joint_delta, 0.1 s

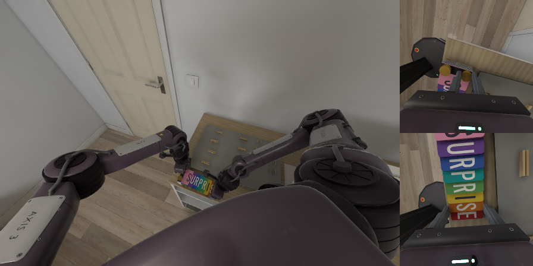R joints 54 63 -116 119 -23 -38 78, 276 -188 15, 18 16 -97, 68 -73 0, 79. L joints 71 -6 -106 64 -69 -11 36, 426 -85 64, 0 0 -100, 82 -57 0, 24. Torso joints 899. Base. Head -26 52. Camera 124 -36 754, 56 -27 -79, -44 -90 0

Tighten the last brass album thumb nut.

R500500500500499500500521 L500501500502500499499516 B500500500
